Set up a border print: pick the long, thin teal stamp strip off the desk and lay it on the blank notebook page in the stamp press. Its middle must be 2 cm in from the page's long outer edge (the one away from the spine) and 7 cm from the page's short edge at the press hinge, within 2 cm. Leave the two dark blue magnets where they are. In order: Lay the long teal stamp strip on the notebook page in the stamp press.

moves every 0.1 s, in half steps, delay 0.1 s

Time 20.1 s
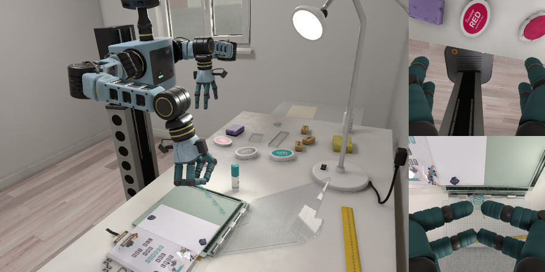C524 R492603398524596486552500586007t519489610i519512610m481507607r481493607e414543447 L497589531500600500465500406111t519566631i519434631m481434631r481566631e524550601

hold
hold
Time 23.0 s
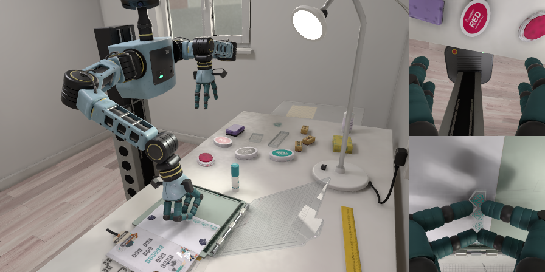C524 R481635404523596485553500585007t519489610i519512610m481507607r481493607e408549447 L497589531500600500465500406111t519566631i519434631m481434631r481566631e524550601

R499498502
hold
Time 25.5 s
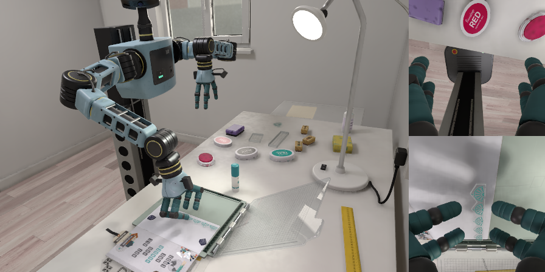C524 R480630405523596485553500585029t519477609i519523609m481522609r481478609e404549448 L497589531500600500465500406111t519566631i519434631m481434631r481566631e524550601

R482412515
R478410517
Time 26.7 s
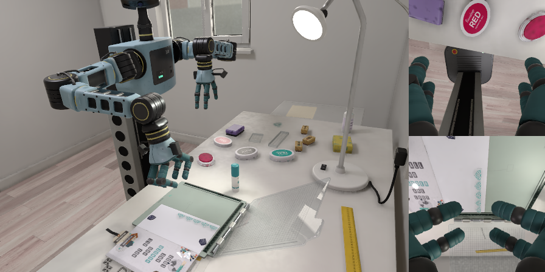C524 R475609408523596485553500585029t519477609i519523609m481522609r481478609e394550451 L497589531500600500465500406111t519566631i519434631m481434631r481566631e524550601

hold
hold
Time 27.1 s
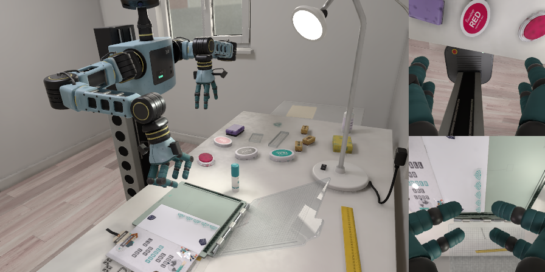C524 R475609408523596485553500585029t519477609i519523609m481522609r481478609e394550451 L497589531500600500465500406111t519566631i519434631m481434631r481566631e524550601

done
